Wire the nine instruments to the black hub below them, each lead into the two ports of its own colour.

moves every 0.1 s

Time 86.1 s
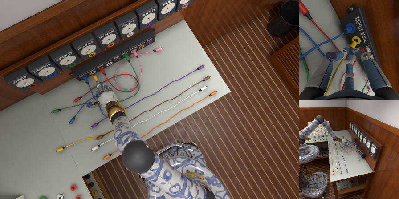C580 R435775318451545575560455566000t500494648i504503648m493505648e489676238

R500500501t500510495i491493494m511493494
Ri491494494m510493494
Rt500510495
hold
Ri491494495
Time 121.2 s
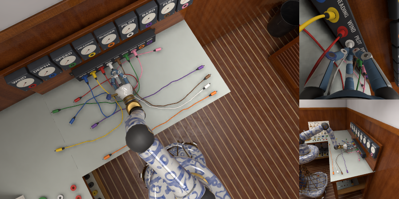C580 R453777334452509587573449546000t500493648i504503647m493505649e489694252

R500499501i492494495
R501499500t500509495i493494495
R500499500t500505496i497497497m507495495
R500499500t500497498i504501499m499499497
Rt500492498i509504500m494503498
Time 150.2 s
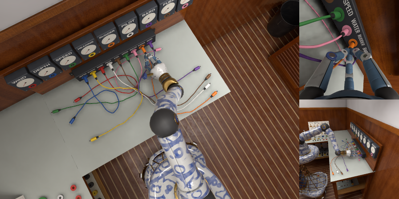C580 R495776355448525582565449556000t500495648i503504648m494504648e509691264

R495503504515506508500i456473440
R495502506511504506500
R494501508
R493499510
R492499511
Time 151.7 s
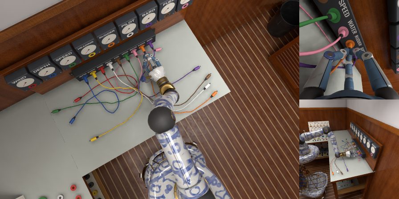C580 R494777356452508587572447545000t500492645i504503644m493503645e508699267

Rt500476500i523512500m480513500
Rt500478502m479514501
Rt500491501i511506502m483510501
Rt500499500i503502501m488506500
Rt500502500
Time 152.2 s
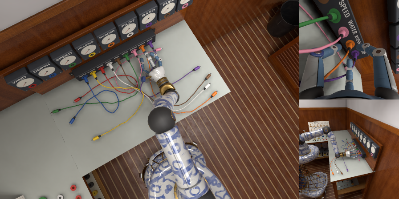C580 R494777356452508587572447545046t500470646i525515647m472518646e508699267

R502498498
R504495495m496500501
R506490491499500500500m498499501
R508486488498499499500e499483493
R509484489496497497500m501498501
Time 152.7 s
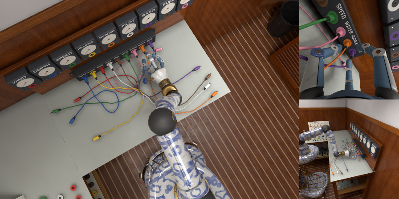C580 R496773352451511586571447547046t500471646i525515647m469517646e508694265

R509483493494495496500m504498501
R509485500490493495500m505497500
R510487505488492493500m505498500
R510488508487491491500
R510488509488490491500
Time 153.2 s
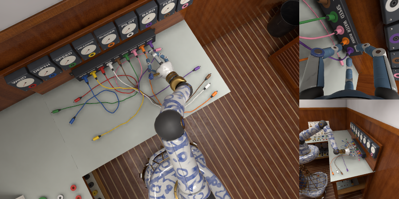C580 R501766353443532575557450565042t500471646i525515647m475514647e513682262

R512491511488488491500
R514494514489487491500
R516502516491486492500
R518509517493485493500
R520517519496483496500
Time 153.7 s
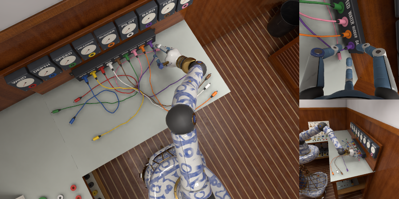C580 R508767360432551553532455584041t500471646i525515647m475514647e523684266

R520523519498482499500
R519528518499484501500
R517527516501486503500
R512520511501490503500
R508513507501494502500
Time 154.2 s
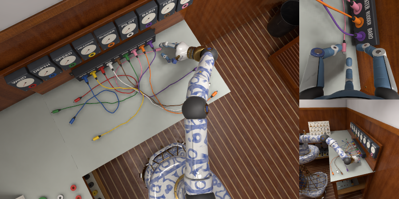C580 R517780367420550534511457589041t500471646i525515647m475514647e540709277

R503505504
hold
R500499500501500501500
hold
R500500500
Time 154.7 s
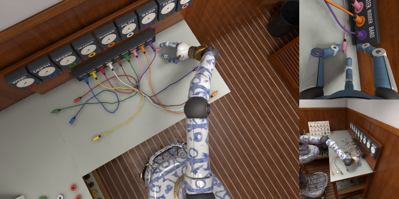C580 R517780367419549534510456589041t500471646i525515647m475514647e542713278

R498500501
R492502504
R484505506
R480509506
R481511505500501500500
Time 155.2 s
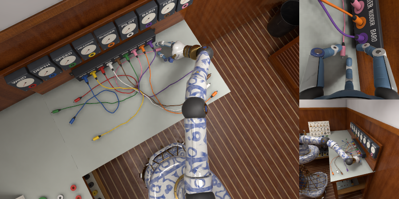C580 R511783370419549534510456589041t500471646i525515647m475514647e541716278

R487511502
R493509500
R498504499
hold
hold
Rt500501501i497498500m503498500
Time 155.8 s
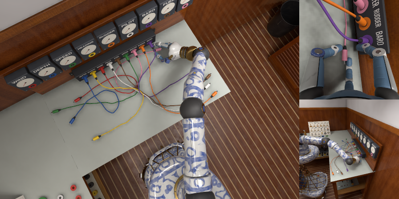C580 R508786370420549534511456589041t500472646i525515647m475514647e539718278

Rt500504501i495497500m505497500
hold
Rt500505500i495497500m505497500
Rt500506500i495497500m505497500
Rt500506500i495497500m505497500
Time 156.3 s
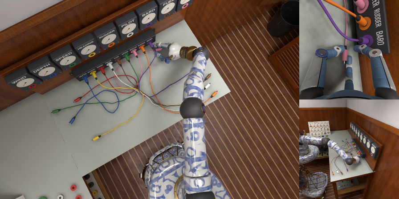C580 R508786370420549534511456589025t500480647i518510647m482510647e539718278

Rt500506500i495497500m505497500
Rt500506500i495497500m505497500
Rt500501499i495497499m501499499
Ri495497499
Ri495497500
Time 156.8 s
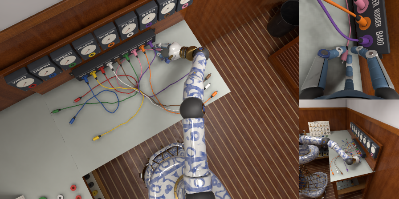C580 R508786370420549534511456589015t500483647i511506646m485509647e539718278

R500500500
Ri496498500
Ri495497500
Ri497498500
Rt500504498i495497496m506496497
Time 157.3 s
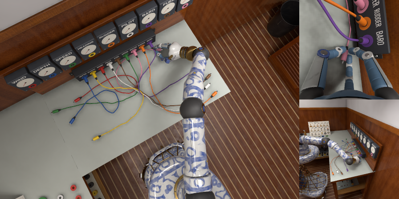C580 R508786370420549534511456589011t500483646i505503647m485509646e539718278

Rt500507497i493496494m509494495
Rt500505498i496497496m507496497
Rt500504499i498499499
hold
hold
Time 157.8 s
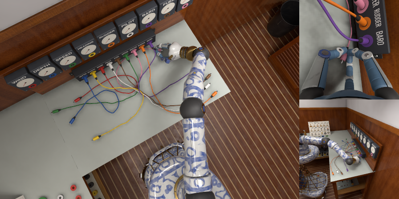C580 R508786370420549534511456589003t500486645i502501643m490508645e539718278

Rt500503499i498499499m504496498
hold
hold
R505499498
R512498494500499500500
R523498488t500504499i497499499
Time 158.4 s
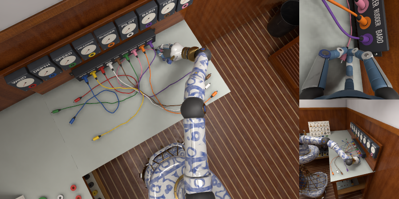C580 R512786368419549534511456589001t500487645i502500643m490507645e540717278

R531499484499498500500
R536500480499497500500
R537500480500496500500t500502501i502502503m500499502
R536500483500496500500t500503501e516502500
R534500488500496500500m502499501
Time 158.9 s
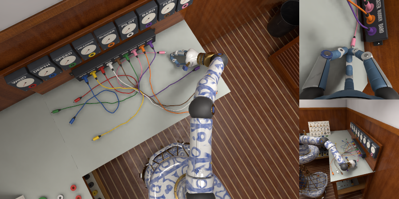C580 R530786359418549529506456590002t500488647i503502646m489506647e547714278

R526500493500496500500t500505500m504497500
R514500497t500506500m505497500
Rt500506499m505497499
Rt500503498i499498499m503498498
R499499500500500499500t500503498i497497498m504498497
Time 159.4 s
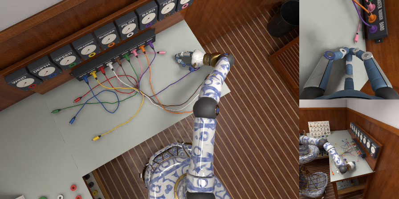C580 R535786358417549527503456590000t500491648i504504647m491505647e551716278

R496495502499500497500t500498498i503500499m499501498
R491492504498500495500t500489499i512506500m492505499
R486489507498500494500t500485499i516509500m488507500
R482490509498499494500i514508500
R479493511498499496500
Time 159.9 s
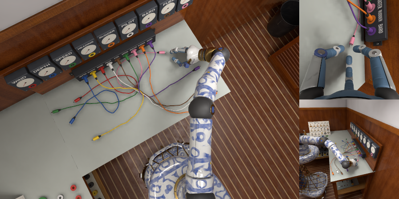C580 R529782361421557525499459591028t500477646i519511646m481511647e546713278

R478497511499500498500m497502500
R478499511
R479500511
R483500509
R488499506
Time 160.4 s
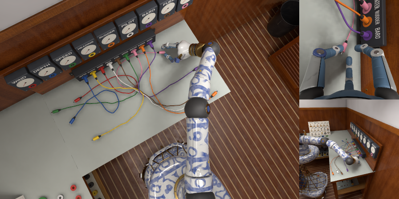C580 R519781366422558524499459591032t500476646i521512646m479512647e543716278

R494499502
hold
hold
R498504500
R495508500
R493511500
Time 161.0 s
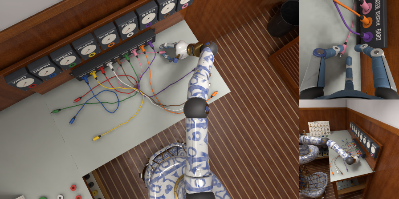C580 R517783366422558525499459591032t500476646i521512646m479512647e542717278

R493511500
R495510500
R497507500
R499503500
Rt500499501
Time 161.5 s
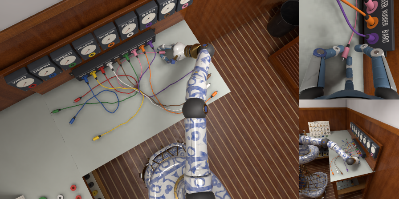C580 R515787366422557525499459591031t500477646i521512646m479513646e541720279

Rt500500501i498499500m502498500
Rt500503501i496498500m504497500
Rt500503501
Rt500503501i496498500m504497500
Rt500504500i496498500m504497500
Rt500504500i496498500m504498500
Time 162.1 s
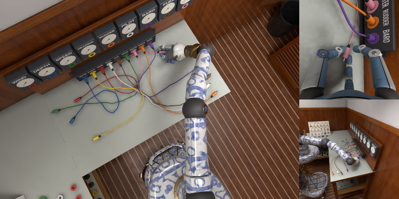C580 R514787366422558525499459591021t500482646i516510646m484509647e541720279

Rt500499500i496497500m501500500
Ri496497500m500500499
Ri496497500
Ri496498500
Ri496498500
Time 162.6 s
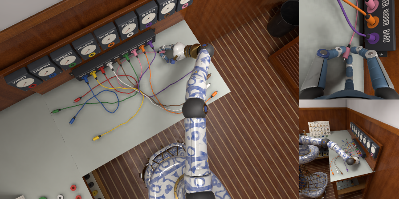C580 R514787366422558525499459591016t500482646i511506647m484510646e541720279

Ri496498500
Ri496497500m499500500
Ri496497500
Rt500501500i497498498m502498499
Rt500505498i493496495m508495497
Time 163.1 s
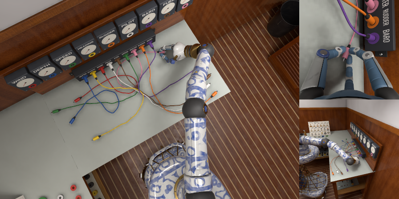C580 R514787366422557525499459591013t500482646i506504647m484510646e541720279

Rt500506497i492496494m509494496
Rt500507497i492496495m508495496
Rt500507497i492495495m507494496
Rt500508496i491494494m508493495
Rt500508496i491493493
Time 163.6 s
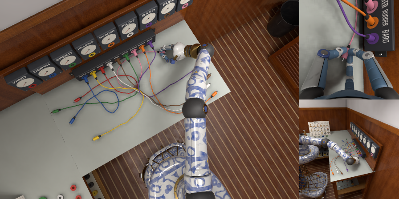C580 R514787366422557525499459591005t500485645i503502644m490508644e541720279

R500502500500500500500t500503499i497497498m500496499
R501502500t500501500i499499500m498497500
R503502499i499500500
R506502497500500500500t500503499m499496500
R510502495i498499499
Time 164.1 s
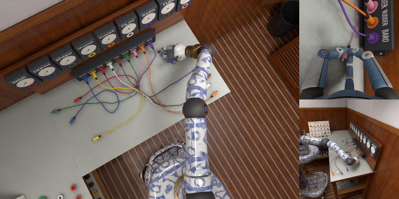C580 R516787366422557525499459591004t500486645i503501644m490508644e542719279

R514502494
R519502492
R523502491
R524502490500499500500m499494499
R524502490
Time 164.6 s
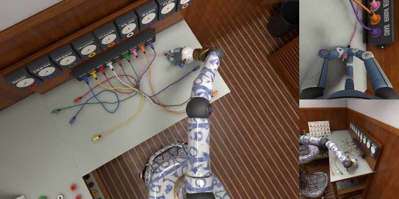C580 R526787361421556525498458591004t500486645i503501644m490508645e545717278

R524502491
R524503491499499499500
R524503493499498499500
R524502495499498500500
R524503496499498500500
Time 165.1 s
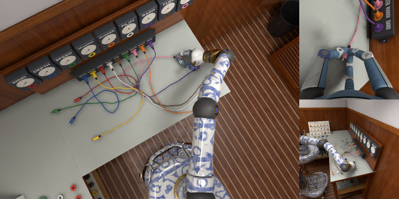C580 R537787358421557523496459591004t500486645i503501644m490508644e551717278

R523503497500498500500
R520502497t501504499i498500500
R515503498500499500500
R509503499
hold
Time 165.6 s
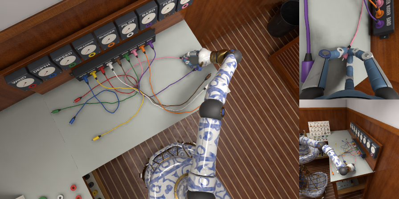C580 R545787357420556521495458591004t500487645i503502645m490508645e558721277

hold
hold
hold
hold
hold
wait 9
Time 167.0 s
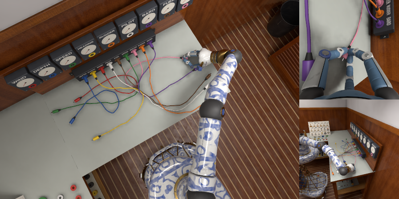C580 R545787357420556521495458591004t500487645i503502645m490508645e558721277

hold
hold
hold
hold
hold
hold
hold
Rt501504498i498498499
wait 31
Rm500496500
R500502499t500501499i499499499m500497499
R500500499t500499500i501500500m499500500
R499497500m499500500
R499492500t500498500i502501500m498500500
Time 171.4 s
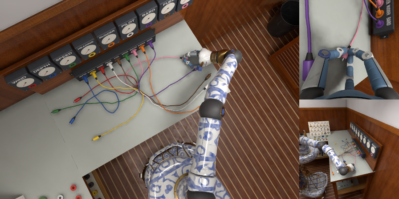C580 R545786357420557521495458591005t500486645i503502645m489509645e558720277

R499486500500501500500t500498500i502502500m497501500
R499482499500504501500t500496501i507504501m496501501
R497484499500508502500i511506501
R495489498501511503500t500498501m498499501
R494495498502515503500t500499501i507504501m499499501
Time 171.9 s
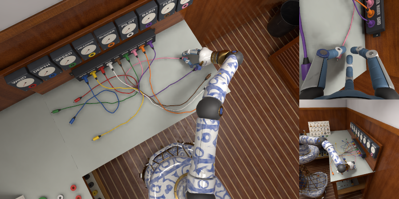C580 R544779357422554530505458591017t500482646i513507646m485510646e552709277

R494499498502518504500m499500501
R493501497502519504500
R493502497502519504500
R493502497503519504500
R493502497503519503500
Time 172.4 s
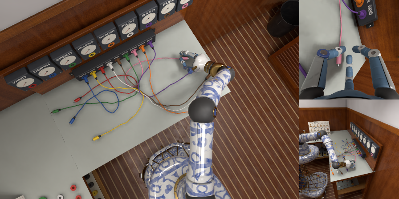C580 R541779357433547557537455581020t500482647i516509646m484510646e543696274

R493502498503519503500
R494501498503519502500t500499500
R494501498503519502500e480488493
R493502498502519502500
R493502499502520501500
